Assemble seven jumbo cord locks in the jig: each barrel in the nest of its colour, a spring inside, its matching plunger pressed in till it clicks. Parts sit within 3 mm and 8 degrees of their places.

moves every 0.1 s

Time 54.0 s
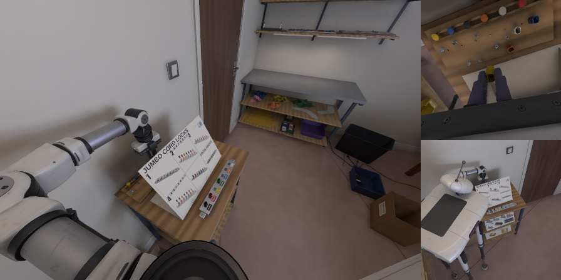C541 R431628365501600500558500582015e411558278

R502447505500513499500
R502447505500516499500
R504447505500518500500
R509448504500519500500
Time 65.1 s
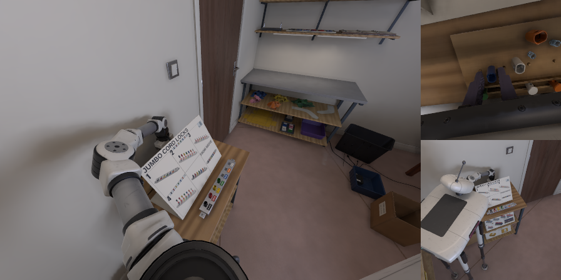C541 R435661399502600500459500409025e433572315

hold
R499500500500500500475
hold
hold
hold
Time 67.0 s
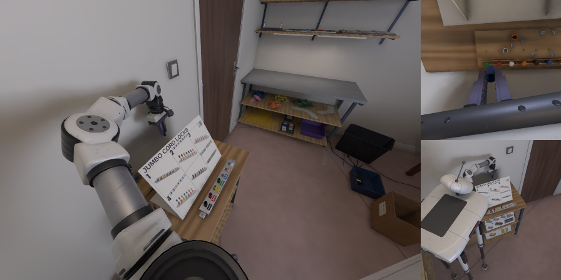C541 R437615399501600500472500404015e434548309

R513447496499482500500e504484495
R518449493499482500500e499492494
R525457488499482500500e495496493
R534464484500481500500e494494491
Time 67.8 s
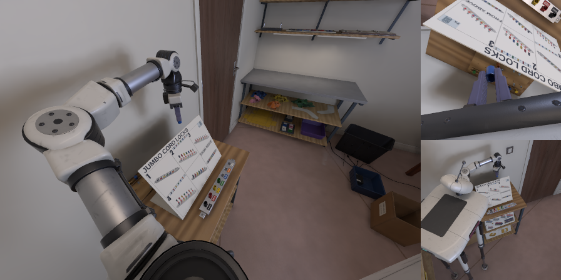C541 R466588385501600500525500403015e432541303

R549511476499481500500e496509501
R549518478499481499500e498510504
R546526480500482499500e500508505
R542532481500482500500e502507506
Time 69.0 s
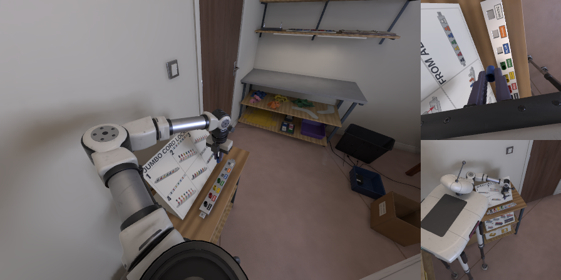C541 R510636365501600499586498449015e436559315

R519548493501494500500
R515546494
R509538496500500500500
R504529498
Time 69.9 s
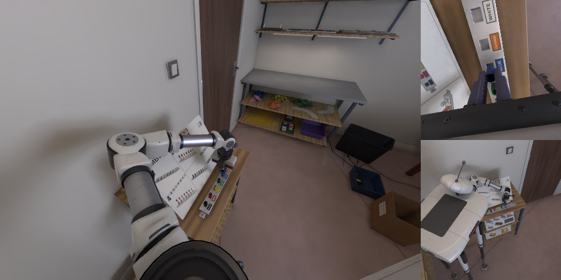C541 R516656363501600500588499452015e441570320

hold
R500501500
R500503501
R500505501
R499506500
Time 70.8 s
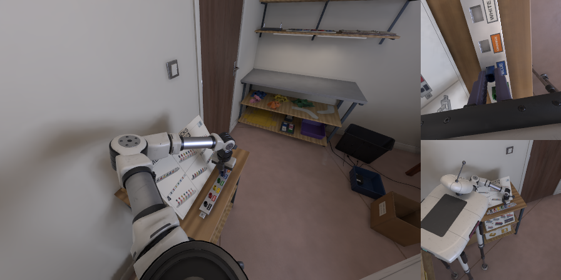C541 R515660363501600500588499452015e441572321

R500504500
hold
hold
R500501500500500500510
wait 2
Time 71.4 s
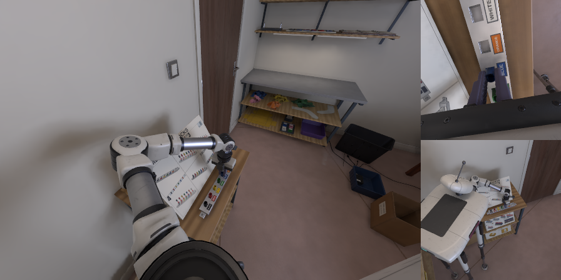C541 R515661363501600500588499452015e441573321

hold
hold
hold
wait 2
R500489500
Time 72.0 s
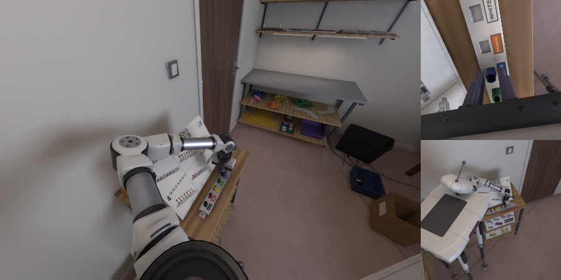C541 R515661363501600500588499452025e441573321

R499476500
R494464502
R487457503
R480453504499499500500
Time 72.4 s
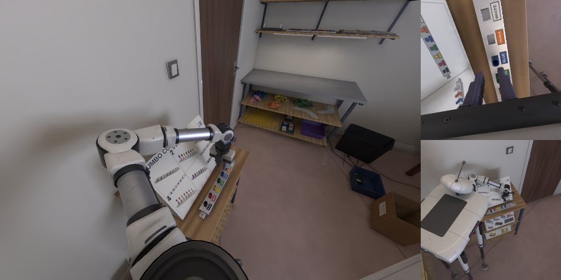C541 R512645364501600500588499452025e438565318

R474452505499497500500
R470452507499496500500
R468453507498495501500
R468454507498494501500
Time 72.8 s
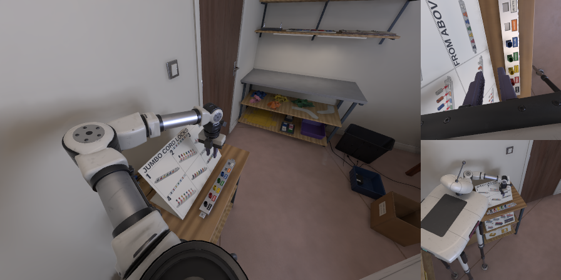C541 R499625367500600498591499458025e432555310

R469454507498494501500
R467455508498494501500
R464457509498494501500
R461461510498494500500
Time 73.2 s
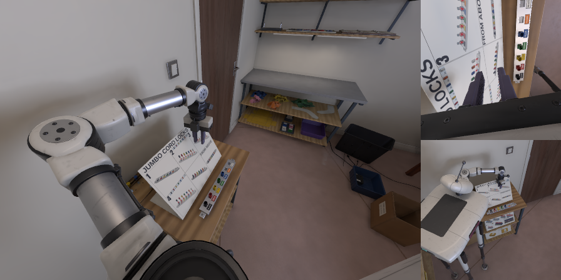C541 R484606371500600496594499466025e429546303

R458465511498495500500
R454470513498495501500
R452476515498494501500
R450484517498494501500
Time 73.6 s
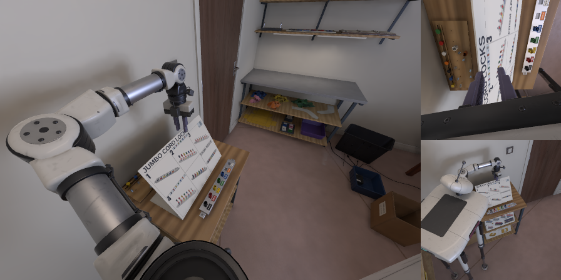C541 R465594377500600493597498474025e428543300

R448492517498494501500
R447500517498494501500
R448508517498494501500
R453521513499495501500
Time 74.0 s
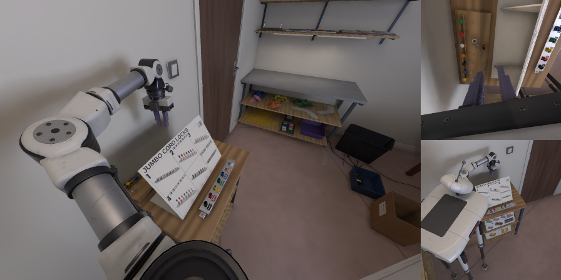C541 R443595384500599490598498482025e428546302

R462534507499497501500
R476546499
R491552494
R501555490
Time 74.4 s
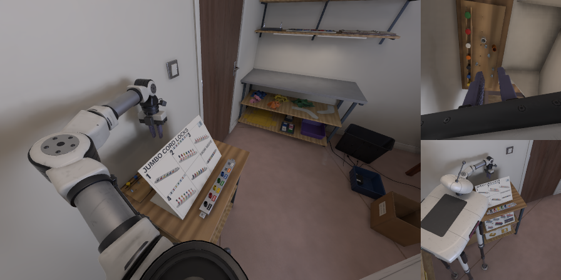C541 R435612384500599489599498484025e424554301

R505555488
R506555488
R505554490
R504552493
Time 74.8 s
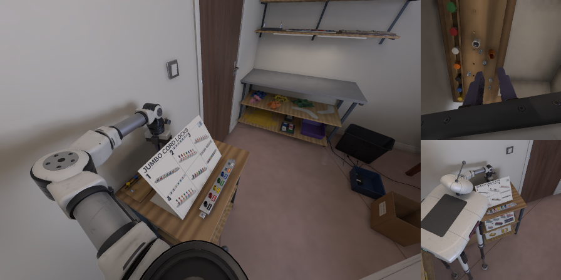C541 R437638379500599489599499484025e420564298

R503548495
R502540496
R501530498
R501516500
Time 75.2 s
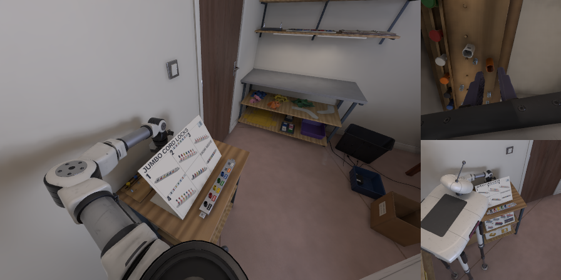C541 R438653377500599489599498484025e419573298

R500505500
hold
hold
R499503500500501501500
R499506500
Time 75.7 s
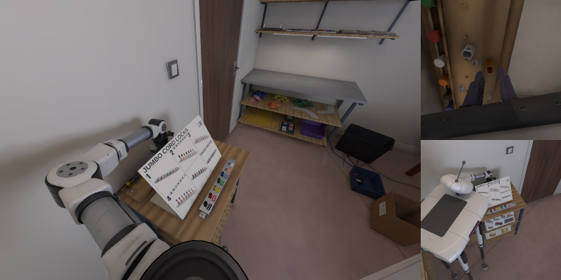C541 R438654377499599489599499484025e419574299

R500513500500501500500
R500517501
R500514500
R500507500
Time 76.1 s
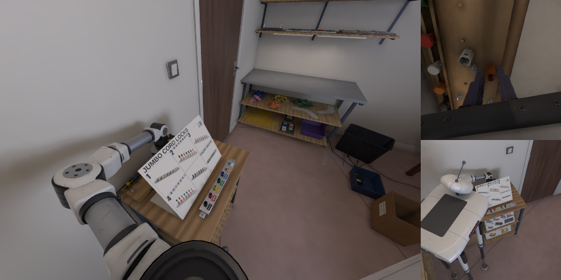C541 R438660377499599489598499483025e419577299

hold
hold
R500500500500500500475
hold
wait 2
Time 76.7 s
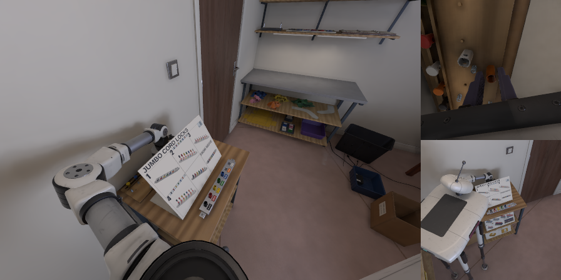C541 R438660377499599489598499483019e419577299

hold
hold
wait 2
R500489500
R500476500
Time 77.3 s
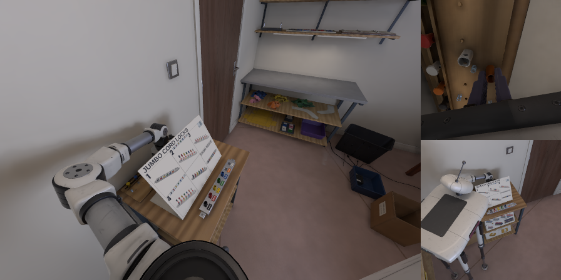C541 R438659377499599489598499483015e419576299

R499463500
R499455501
R500449504
R500446506
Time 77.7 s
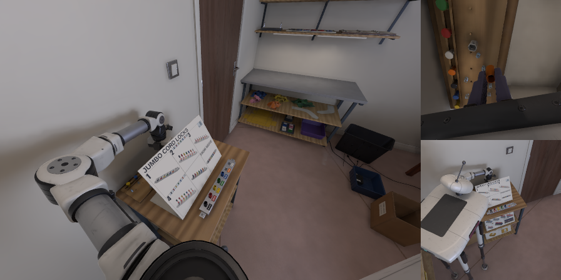C541 R437641378499599490599499483015e419567298

R500445508
R500445510
R501446512
R502447512
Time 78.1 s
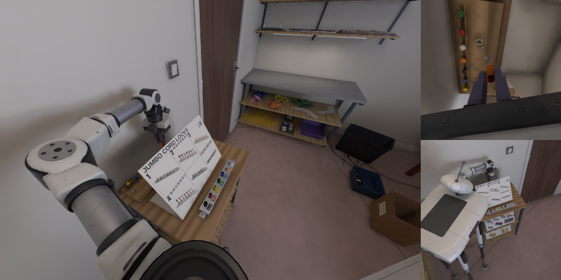C541 R437618382499599489598499483015e423556300

R504447512500501500500
R510447511500502499500
R521453506500504500500
R533461501500505500500
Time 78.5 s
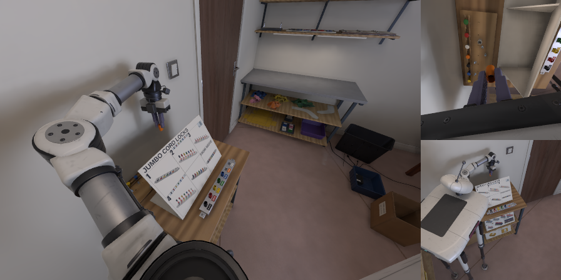C541 R442596386499599490598499480015e430547304

R544473494500505500500
R549485490500505500500
R552497487500505500500
R553506487500505500500
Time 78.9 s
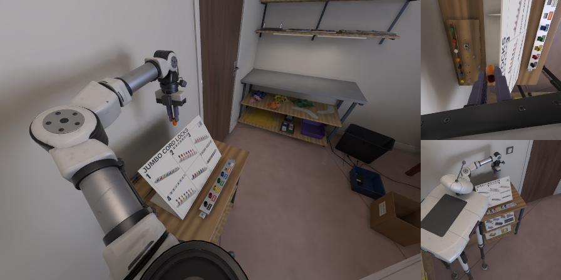C541 R459588383498599490596499473015e433541305

R552516488500505500500
R550523489499505499500
R546530491499505499500
R543535493500505500500
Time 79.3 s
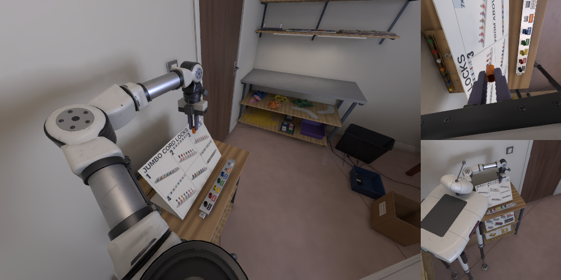C541 R482597378497599489594499465015e436543308

R539539494501505500500
R537542495500505500500
R534544497500505500500
R533546498500505500500
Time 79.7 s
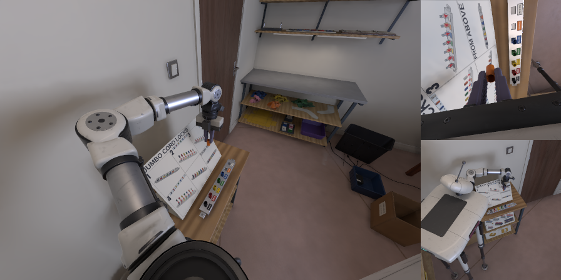C541 R498615375496599490591500458015e440550315

R532546497500504499500
R532546497501504500500
R531546497501504500500
R530546497500503500500
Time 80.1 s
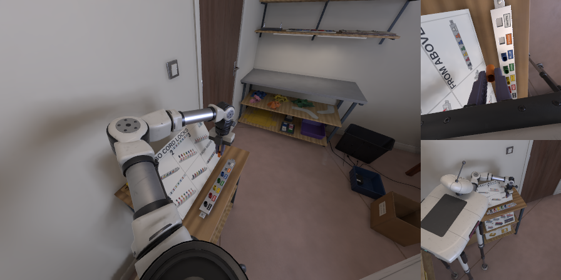C541 R512634374495599490588500453015e447560323

R525546498
R519544499501501500500
R511537499
R505528499
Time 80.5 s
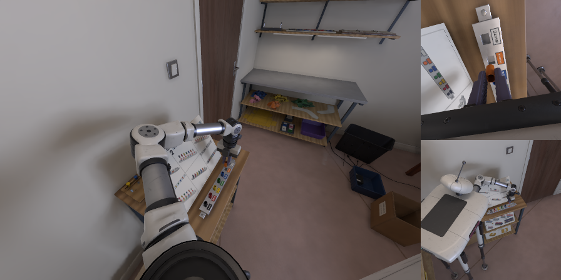C541 R520653373495599490587500451015e453569328

R501516500
hold
hold
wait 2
R500500500
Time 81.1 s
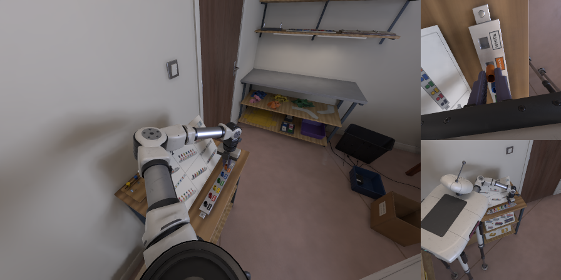C541 R521657373495599491587500451015e454571328

R500502500
R500504501
R500505501
R500506500
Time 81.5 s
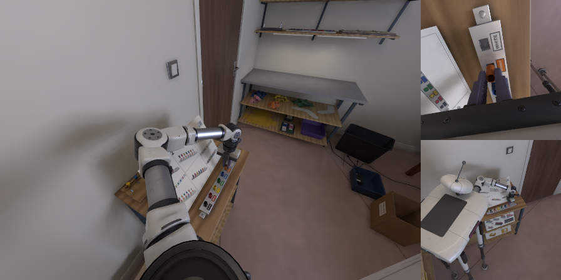C541 R521658373495599491587500451015e454572329

R500506500
R500506500
R500506500
R500505500
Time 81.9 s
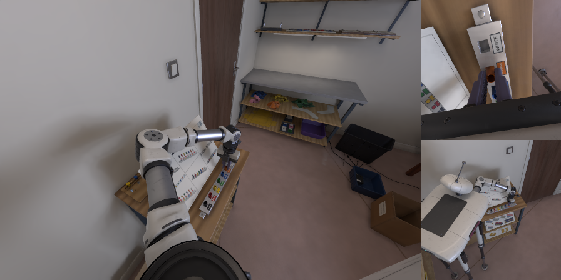C541 R521661373495599491587500451015e454574329

hold
hold
R500501500500500500510
hold
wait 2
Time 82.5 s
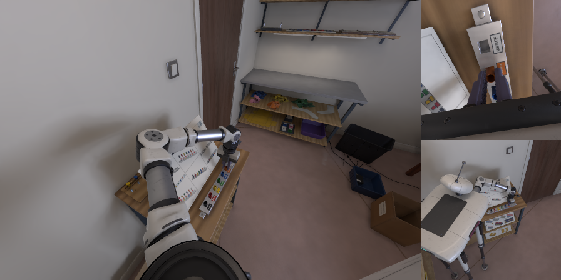C541 R521661373495599491587500451021e454574329

hold
hold
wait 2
R500489500
R499478500e495492497
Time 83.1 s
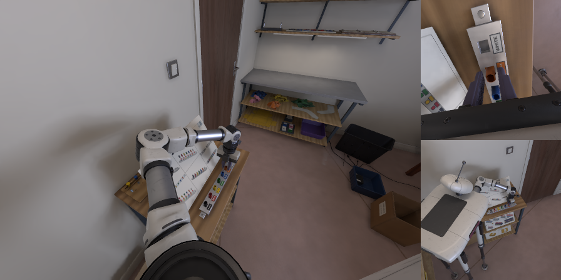C541 R521660373495599491587499451025e454573329

R494466501
R488459502
R481454504500503499500
R476454504500508499500
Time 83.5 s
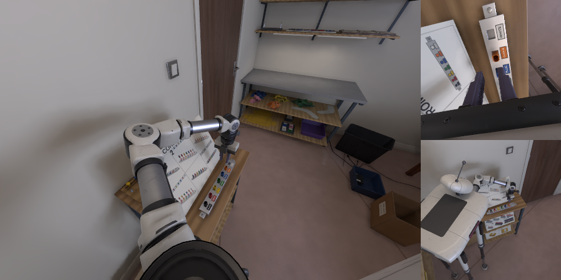C541 R516643374496600491587499450025e449565325

R472455505500513500500
R471455505500516500500
R470455506500518499500
R470455506500518499500
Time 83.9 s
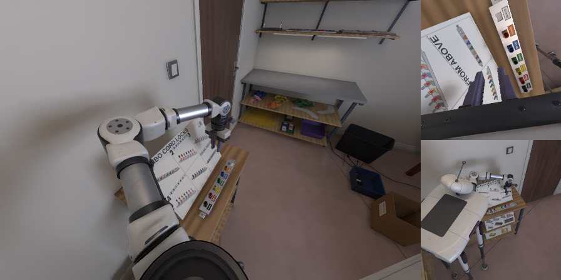C541 R504624376495600493573499432025e442556319

R469456506500518499500
R468458506501518499500
R465461508501518499500
R462463509500518499500
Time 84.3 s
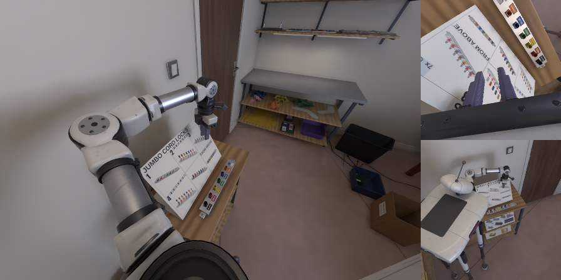C541 R490606380495600496553499415025e437550312

R459468511500518499500
R456472512500519499500
R453477513500519499500
R451483514501518499500
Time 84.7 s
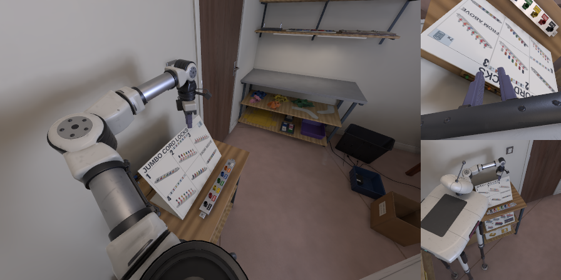C541 R472594385496600498528499404025e433547307

R451489516501518499500
R450494517500518499500
R449500517500518499500
R449506516501518499500
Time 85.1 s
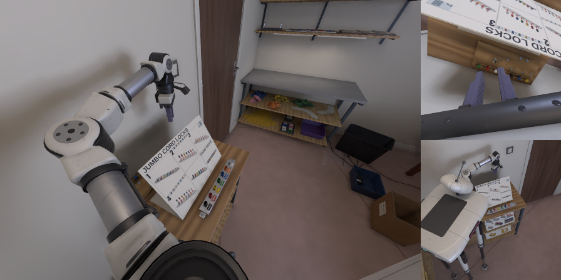C541 R451591392498600499502499400025e431550307

R451513514501518500500
R454521511500519500500
R464533506500519499500
R474543501500518499500
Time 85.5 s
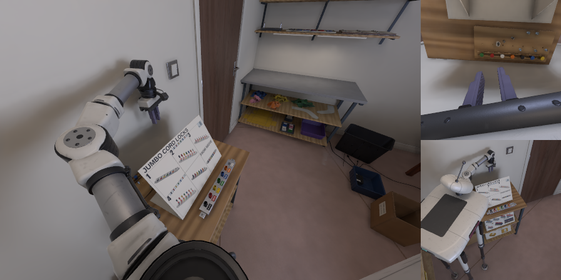C541 R432599397500600500475500403025e430556308

R487549494500518500500
R498551490500518500500
R504552488500518499500
R505552488500518499500
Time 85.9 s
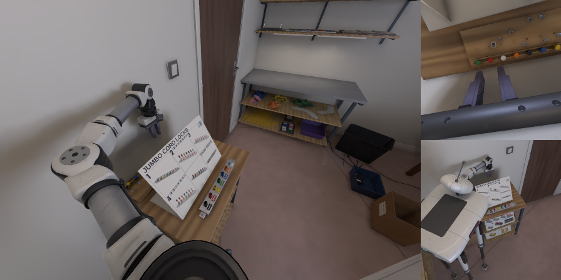C541 R429618394500600500454500411025e424567304

R505552489500515499500
R504552490500510499500
R504550492500505499500
R503546495500502500500
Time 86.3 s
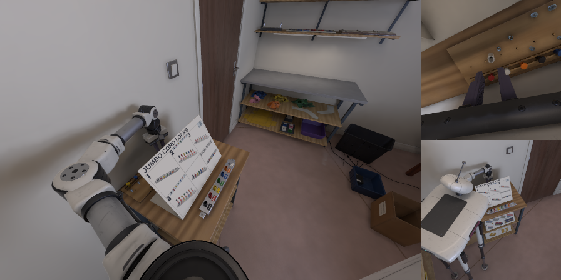C541 R431642389502600500437501422025e420578300

R502538497
R501529499
R500515499
R500505500
